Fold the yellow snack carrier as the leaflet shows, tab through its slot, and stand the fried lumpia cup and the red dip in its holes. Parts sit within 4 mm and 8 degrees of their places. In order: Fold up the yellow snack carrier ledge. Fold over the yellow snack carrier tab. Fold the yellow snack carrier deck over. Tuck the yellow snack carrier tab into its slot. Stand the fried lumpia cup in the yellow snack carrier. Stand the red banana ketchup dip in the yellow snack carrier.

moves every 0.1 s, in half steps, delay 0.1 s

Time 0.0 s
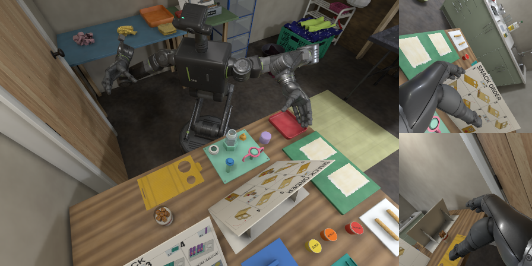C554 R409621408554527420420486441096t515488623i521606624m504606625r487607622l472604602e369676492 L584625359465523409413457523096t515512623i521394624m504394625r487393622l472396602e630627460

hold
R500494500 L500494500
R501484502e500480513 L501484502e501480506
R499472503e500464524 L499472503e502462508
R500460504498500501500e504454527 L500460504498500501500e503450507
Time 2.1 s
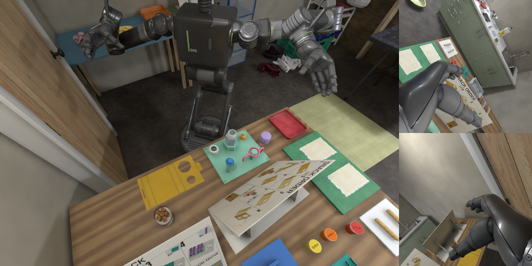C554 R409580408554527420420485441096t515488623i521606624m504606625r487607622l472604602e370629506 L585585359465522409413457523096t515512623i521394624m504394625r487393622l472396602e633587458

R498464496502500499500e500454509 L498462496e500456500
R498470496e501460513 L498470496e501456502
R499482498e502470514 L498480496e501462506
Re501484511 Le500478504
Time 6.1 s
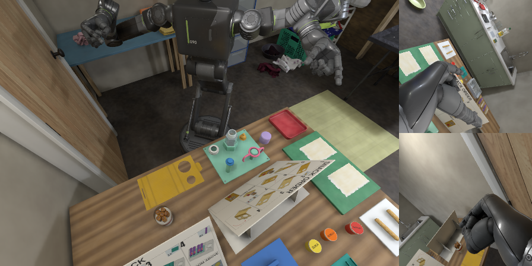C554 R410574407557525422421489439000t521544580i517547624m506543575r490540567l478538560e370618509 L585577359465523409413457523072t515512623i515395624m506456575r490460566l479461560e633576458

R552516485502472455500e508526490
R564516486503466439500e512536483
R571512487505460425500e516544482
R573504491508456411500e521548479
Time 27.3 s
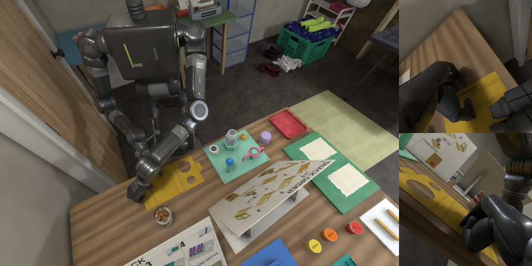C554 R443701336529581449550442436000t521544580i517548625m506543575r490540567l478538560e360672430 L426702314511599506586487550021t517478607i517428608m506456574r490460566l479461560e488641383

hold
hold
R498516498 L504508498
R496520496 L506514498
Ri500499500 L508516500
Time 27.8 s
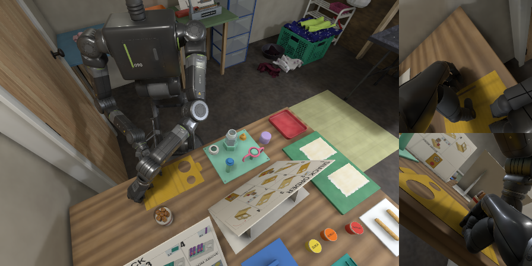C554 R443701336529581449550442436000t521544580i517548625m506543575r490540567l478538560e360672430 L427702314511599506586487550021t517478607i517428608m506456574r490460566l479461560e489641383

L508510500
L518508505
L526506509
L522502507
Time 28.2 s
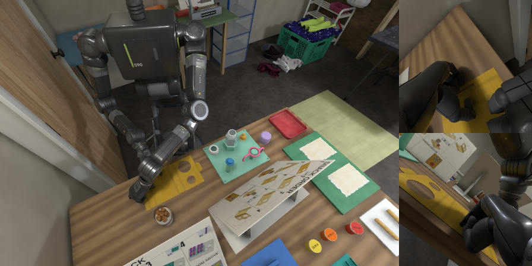C554 R443701336530581449550441436000t521544580i517549625m506543575r490540567l478538560e360672430 L428704314511599506586488550021t517478607i517427607m506456574r490460566l479461560e490642383

Ri500497499 L514496503
L514488501i501505500
L514480503i501507499
Ri500497499 L520476505i501508498
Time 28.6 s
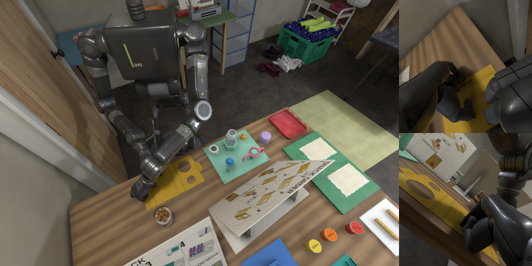C554 R443701336530581449550441436000t521544580i517549625m506543575r490540567l478538560e360672430 L430702316511599506586488550024t517478607i516422609m506456574r490460566l479461560e493643384

L524478509i501510498
Ri500497499 L529480511i501511497
Ri500496499 L531486515i502512497
L535492514i502513497
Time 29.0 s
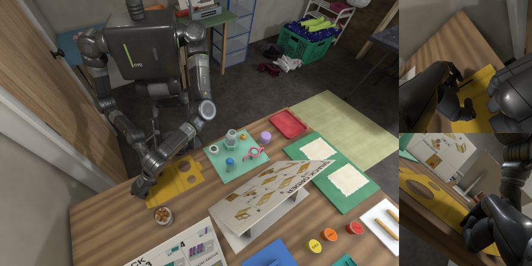C554 R443701336530581449550441436000t521544580i517549625m506543575r490540567l478538560e360672430 L433696317510599505586489550024t517478607i516422609m506456574r490460566l479461560e498643384

L531498515i502512497
R496516496 L508498504i501509499
R496512496i501495498 L485492487i500503501
L489482466506496494500i500500502
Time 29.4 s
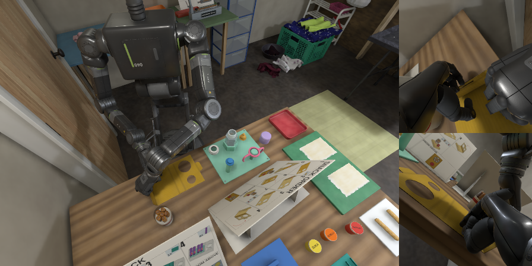C554 R443701336530581449550441436000t521544580i517549625m506543575r490540567l478538560e360672429 L437693319510599505586488550017t517478607i518434604m506456574r490460566l479461560e502643385

Ri501495498 L506474456506492492500i499494502
Ri500497499 L513478467504494494500i499493502
hold
hold
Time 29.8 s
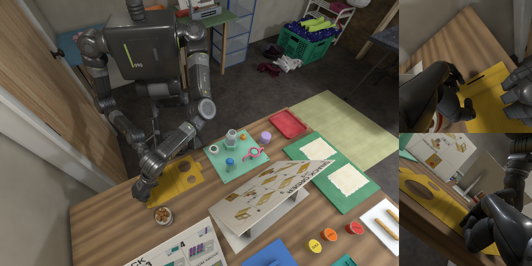C554 R443701336530581449550442436000t521544580i517548625m506543575r490540567l478538560e360672429 L437689312514599509583483553020t517478607i517430607m506456574r490460566l479461560e496637380

Ri501494498
hold
Ri501495498
Lt500501501i500498502
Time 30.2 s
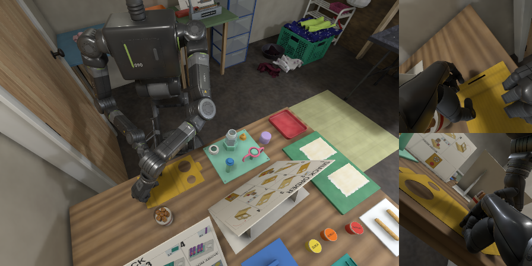C554 R443701336530581449550442436000t521544580i517547624m506543575r490540567l478538560e360672429 L437689312515598509583483553021t517478607i517428608m506456574r490460566l479461560e496637380

Lt501506508i500492510m500500511
Ri500497499 Lt502517515i501480516m499487533
Lt499527515i505476514m499457547
Ri500498499 Lt500525508i505478505m501443536
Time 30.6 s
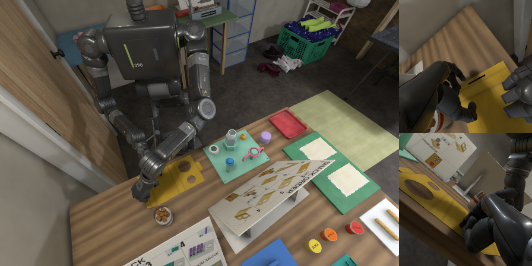C554 R443701336530581449550442436000t521544580i517547624m506543575r490540567l478538560e360672429 L437689312515598509583483553044t518490620i517411623m505450600r490460566l479461560e496637380

Lt497516500i505489500m501455515
Li503495499m501476501
Ri500498499
hold
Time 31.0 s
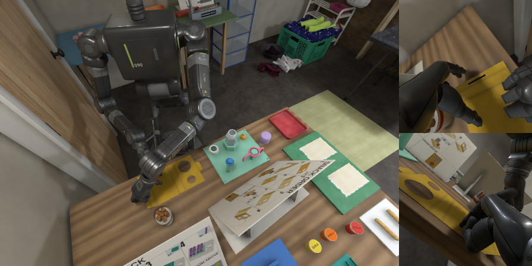C554 R443701336530581449550442436000t521544580i517547624m506543575r490540567l478538560e360672429 L437689312515598509583483553096t515511623i523394624m506395626r490460566l479461560e496637380

L498500500t500496501i500506501m500504500
R492514498i500499500 L496504498i500505501
L496506496t500494501i500503500m500505500
L496506496t500494501i501498499m500504500
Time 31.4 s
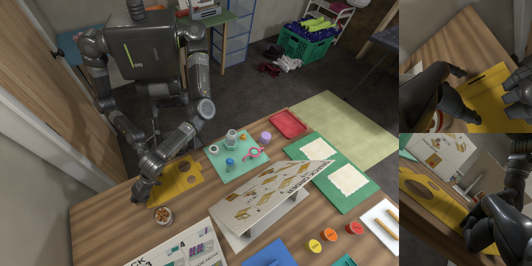C554 R443701336530581449550442436000t521544580i517547624m506543575r490540567l478538560e360672429 L436690311515598509583483553092t515508624i523404627m506398626r490460566l479461560e496637380

Ri500498499 L496506496t500495500i501496498m500504500
L496506496t500496500m500505500
Ri500498499 L496506496498500502500t500497500i500491498m500505500
L494506496t500496500m500505500
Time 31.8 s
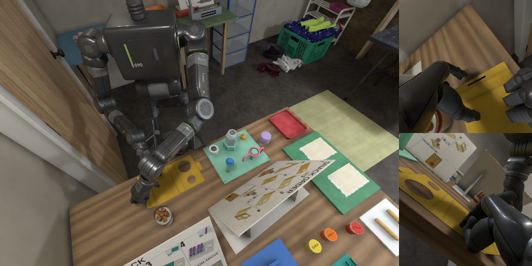C554 R443701336530581449550442436000t521544580i517547624m506543575r490540567l478538560e359672429 L435691311515599509583483553082t515501625i524405627m506404625r490460566l479461560e494637380

L496506496t500496500m500505500
L494504496t500496500m500505500
L494504496t500496500m500505500
L496506496498498502500m500505500
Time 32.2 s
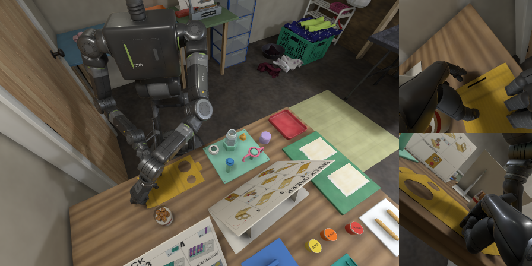C554 R443701336530581449550442436000t521544580i517547624m506543575r490540567l478538560e359672429 L434692310514599509583484553077t515497625i523398626m506410625r490460566l479461560e493637380

Ri500499499 L496506496t500497500m500505500
L496506496t500497500m500505500
Ri500500499 L494506496t500497500m500505500
L494506496t500497500m500505500
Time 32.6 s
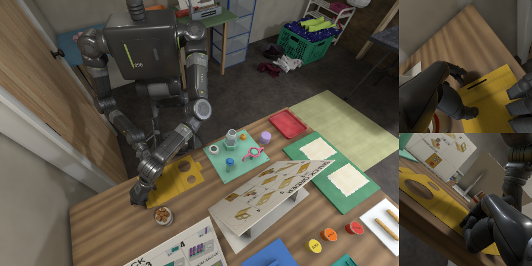C554 R443701336530581449550442436000t521544580i517547624m506543575r490540567l478538560e359672429 L433694309513599508583485554070t515493625i523398626m506416625r490460566l479461560e491637380

Ri500501500 L496506496t500497500m501505500
L496504496t500497500m501505500
Ri499502500 L496506496500500502500t500497500m500505500
Ri499503500 L494506498t500497500m500505500
